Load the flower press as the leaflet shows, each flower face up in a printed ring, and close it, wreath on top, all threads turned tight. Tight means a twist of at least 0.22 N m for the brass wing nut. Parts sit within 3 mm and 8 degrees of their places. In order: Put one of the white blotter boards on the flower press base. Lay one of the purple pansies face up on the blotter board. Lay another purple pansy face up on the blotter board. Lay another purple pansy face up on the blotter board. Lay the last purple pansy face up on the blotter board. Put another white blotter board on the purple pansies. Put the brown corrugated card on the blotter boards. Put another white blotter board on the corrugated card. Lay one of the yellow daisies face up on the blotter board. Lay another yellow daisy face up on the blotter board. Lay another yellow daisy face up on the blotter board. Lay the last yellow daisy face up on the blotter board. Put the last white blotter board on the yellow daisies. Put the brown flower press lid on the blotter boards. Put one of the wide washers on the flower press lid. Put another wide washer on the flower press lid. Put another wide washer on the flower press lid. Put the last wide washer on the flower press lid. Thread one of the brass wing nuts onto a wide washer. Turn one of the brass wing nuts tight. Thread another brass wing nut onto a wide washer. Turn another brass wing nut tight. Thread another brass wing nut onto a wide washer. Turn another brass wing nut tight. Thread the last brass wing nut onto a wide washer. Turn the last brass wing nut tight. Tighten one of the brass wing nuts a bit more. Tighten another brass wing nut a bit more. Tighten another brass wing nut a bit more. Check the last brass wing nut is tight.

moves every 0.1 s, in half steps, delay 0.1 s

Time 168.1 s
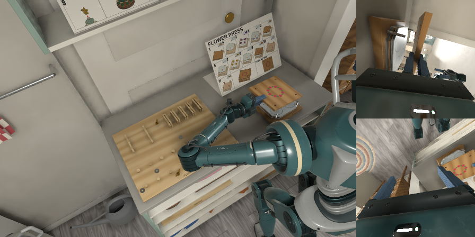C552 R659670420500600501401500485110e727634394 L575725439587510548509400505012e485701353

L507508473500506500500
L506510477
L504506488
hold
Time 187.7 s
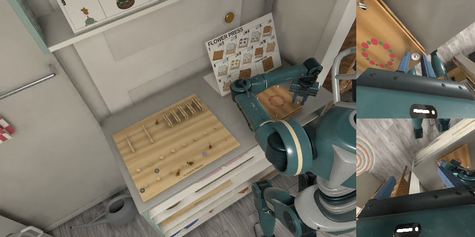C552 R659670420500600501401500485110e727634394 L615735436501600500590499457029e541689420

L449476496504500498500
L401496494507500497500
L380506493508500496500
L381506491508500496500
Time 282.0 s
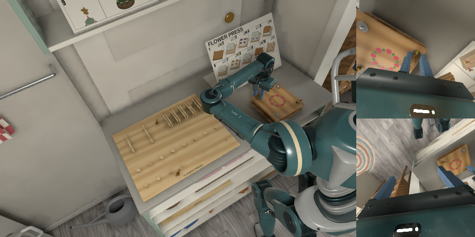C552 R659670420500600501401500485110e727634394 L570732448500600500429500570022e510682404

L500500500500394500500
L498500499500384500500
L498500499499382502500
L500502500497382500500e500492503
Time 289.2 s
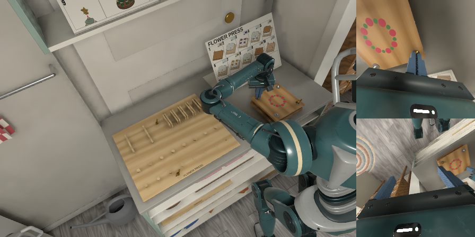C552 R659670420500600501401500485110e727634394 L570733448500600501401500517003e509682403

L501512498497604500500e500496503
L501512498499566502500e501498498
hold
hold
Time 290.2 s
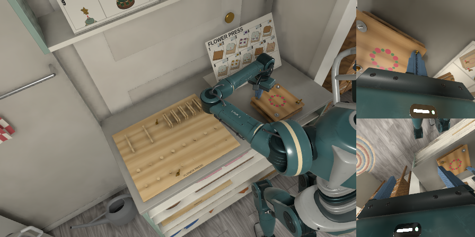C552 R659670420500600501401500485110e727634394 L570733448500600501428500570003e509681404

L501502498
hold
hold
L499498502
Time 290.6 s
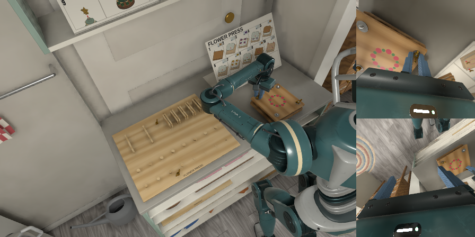C552 R659670420500600501401500485110e727634394 L570733448501600500428500570015e509682404

L500484500
L495470494502494501508
L463478466502466501500
L428496436500434500500
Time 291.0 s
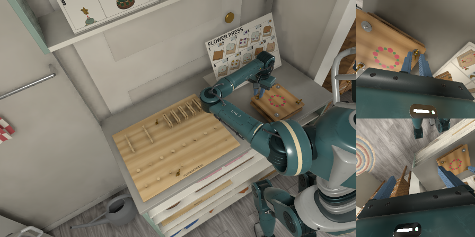C552 R659670420500600500401500485110e727634394 L569729447500600501425500566023e509680403

L412506423498418499500
L412508420498414499500
L415506423497414500500
L416506425497416500500
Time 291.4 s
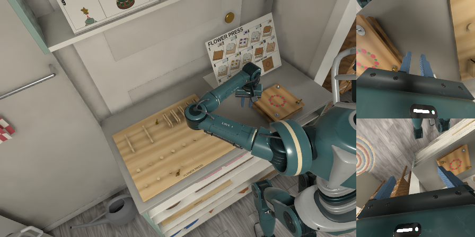C552 R659670420500600500401500485110e727634394 L550730430500600501401500511024e494681385

L417506426498416499500
L421506429498416499500
L422506430497414500500
L422506430499416502500
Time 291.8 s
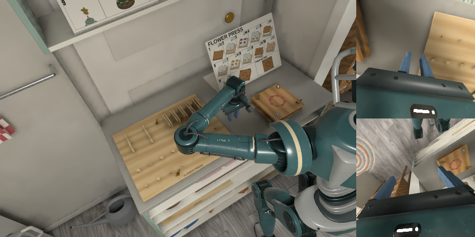C552 R659670420500600500401500485110e727634394 L532731414501600500414501449024e484681360

L416506425499418502500
L408506420498416499500
Re498500499 L405506416498416499500e527500362
L404506414500416500500e538506370
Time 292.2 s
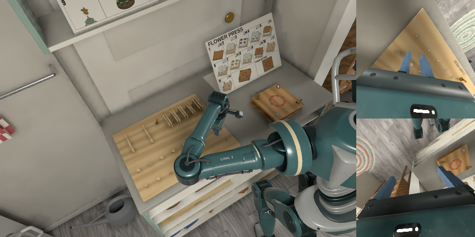C552 R659670420500600500401500485110e727634394 L513732397500600500462500407024e484680331

L404506414500416500500e546504383
L407506417497418500500e547498406
L409506421497416500500e546498422
L411506422499416502500e546496432
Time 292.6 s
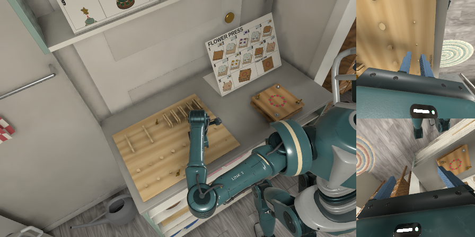C552 R659670420500600501401500485110e727634393 L492733378500600500525500403024e493681305

L412506423500416500500e541498446
L416508425500418500500e533502460
L428516439500432500500
L443524452499448502500
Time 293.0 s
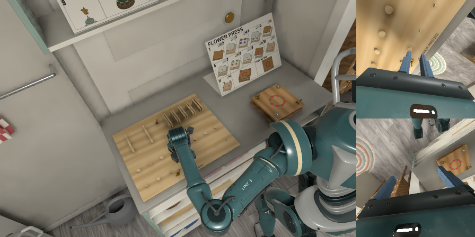C552 R659670420500600500401500485110e727634393 L474735362500600501577500436024e502681293

L468518472499472502500
L490506490499490502500
hold
hold
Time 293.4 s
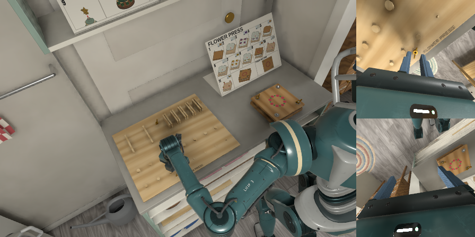C552 R659670420500600501401500485110e727634393 L468738356500600500588500452024e505680291

hold
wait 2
L500514500500502497489
L498528499
L498528499
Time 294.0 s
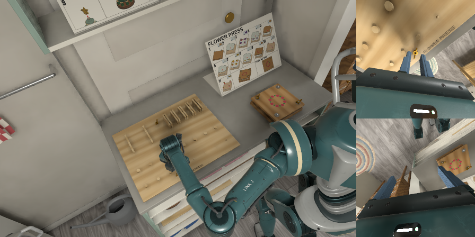C552 R659670420500600501401500485110e727634393 L468739357500600500587500451019e504680291

L501520498
L501510498
L500504500
hold
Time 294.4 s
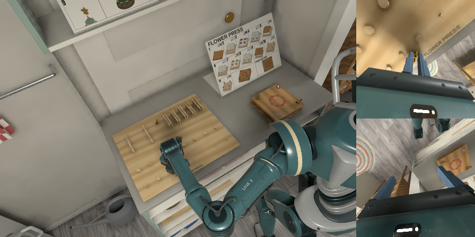C552 R659670420500600501401500485110e727634393 L468743356501600500587499451013e504680291

L500500500500500500488
hold
hold
hold
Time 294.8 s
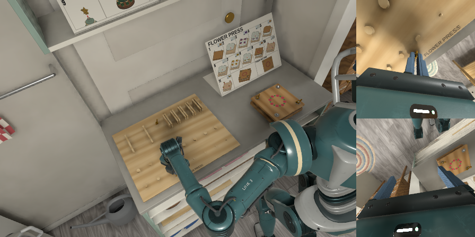C552 R659670420500600501401500485110e727634393 L468743356501600500587499451007e504680291

hold
hold
L500472500e504504498
L507448505500498500500e503500500
L541456532500480500500e494500505
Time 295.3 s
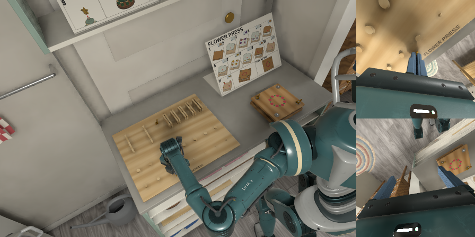C552 R659670420500600501401500485110e727634393 L468741356500600500587500451002e504680291

L576476562498462499500e482498522
L593488576498454499500e471498531
L595490577498452499500e463500545
L595488577501452498500e459502554
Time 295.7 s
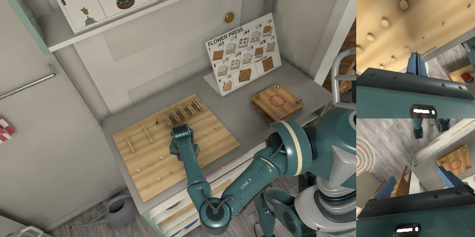C552 R659670420500600500401500485110e727634393 L481734367500600500596500472002e501680295

L596488576501452498500e456502569
L594488574498452499500e451500586
L593490573498452499500e453500601
L595490577500452500500e456502614
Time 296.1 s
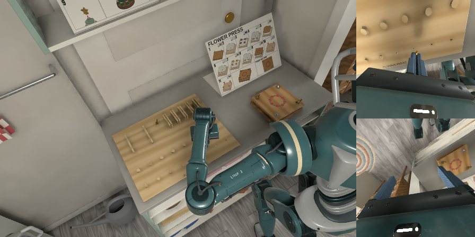C552 R659670420500600501401500485110e727634393 L502732384500600500600500508002e491680310

L595490577501452498500
L593490573500452497500
L594488574498450499500
L593488576500450500500
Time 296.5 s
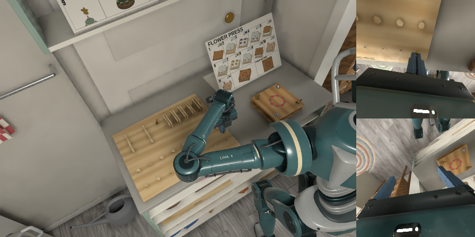C552 R659670420500600501401500485110e727634393 L523730401500600500591500542002e483681338

L593490576500452500500e518496643
Re502496501 L593490576500452500500e532492638
L595488577500452500500e545490630
L595488577500452500500
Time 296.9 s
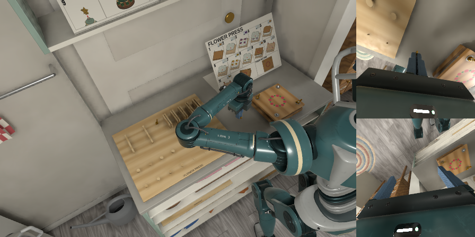C552 R659670420500600501401500485110e727633394 L543727418500600499570501572002e487680369

L595488577500452500500
L593488573503452500500
L593488576503452500500
L593488576501452498500
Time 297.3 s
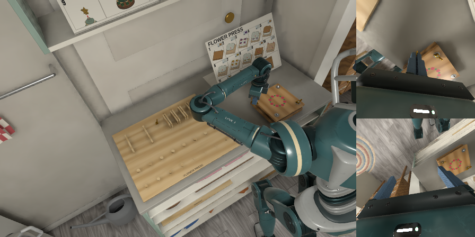C552 R659670420500600501401500485110e726635393 L564725434500600499540501592002e501678395

L593490576500452500500
L593490576500452500500
L595490577501452498500
L588494573503454500500
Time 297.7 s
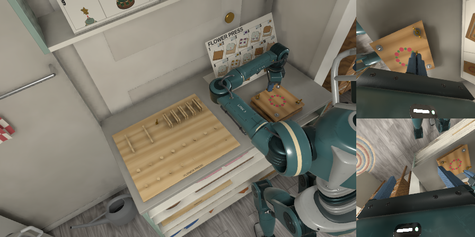C552 R659670420500600501401500485110e726635393 L585722451500600499504501600002e522676412

L578500566503456500500
L549524545503472500500
L521544522
L504536508
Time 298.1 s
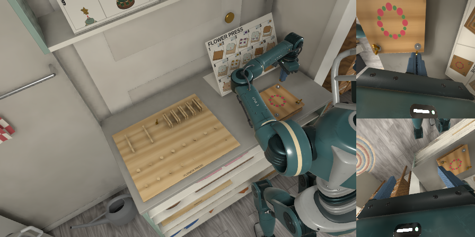C552 R659670420500600501401500485110e726635393 L601724464500600499475500597002e541675420

L500516503
L499502502500500500500
hold
hold
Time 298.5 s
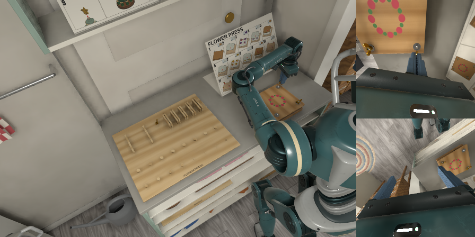C552 R659670420500600501401500485110e726635393 L602728465500600500475500597002e542678420

hold
hold
L492502497
L483506496
L482508494
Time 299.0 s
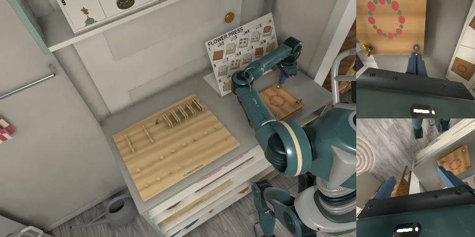C552 R659670420500600501401500485110e726635393 L601728465500600500475500597002e541678420

L485508497
L492506497
L498502499
hold
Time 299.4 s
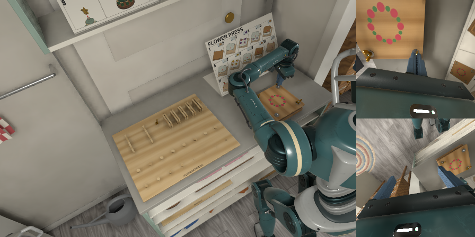C552 R659670420500600501401500485110e726635393 L598730464500600500475500597002e538678419

hold
L500504500
L500508500
L500510500
L499508502
L500506500
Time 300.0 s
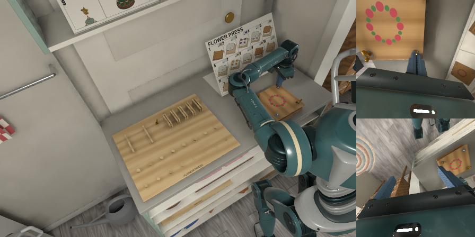C552 R659670420500600501401500485110e726635393 L598731464500600500475500597002e538679419

L500502500
hold
hold
L502502501500548500500
L502502501500598500500
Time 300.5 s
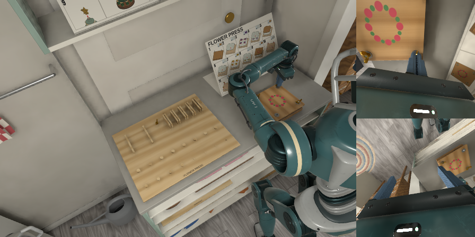C552 R659670420500600501401500485110e726635393 L598732464500600500475500597002e538679419

L500504503500618500500
L500504503500616500500
L500504503501616498500
L503504502501618498500
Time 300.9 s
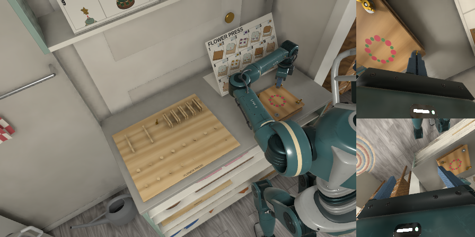C552 R659670420500600501401500485110e726635393 L598732464499600499542501591002e539680419

L503504502501618498500
L503504502501618498500
L503504502501618498500
L503504502501618498500
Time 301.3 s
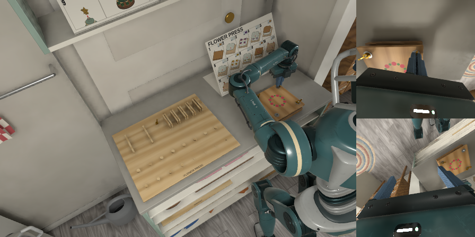C552 R659670420500600501401500485110e726635393 L598732464499600500599501515002e539680419

L503504502501618498500
L504504501501618498500
L504504501501616498500
L504504501501616498500
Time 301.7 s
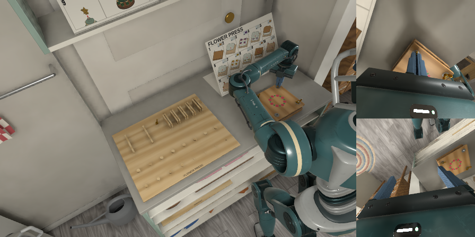C552 R659670420500600501401500485110e726635393 L599732464499600500574500433002e539680419

L504504501501618498500
L503504500501618498500
L503504500501620498500
L503504500501618498500e494498498
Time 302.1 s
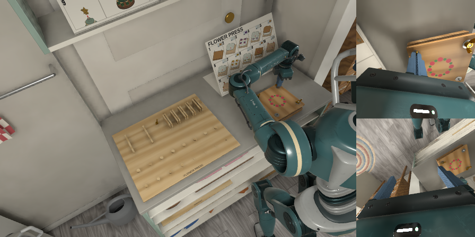C552 R659670420500600501401500485110e726635393 L599732464499600500495500400002e539680419

L503504500500616497500
L503504500500616497500
L503504500500618500500
L501504498500618500500
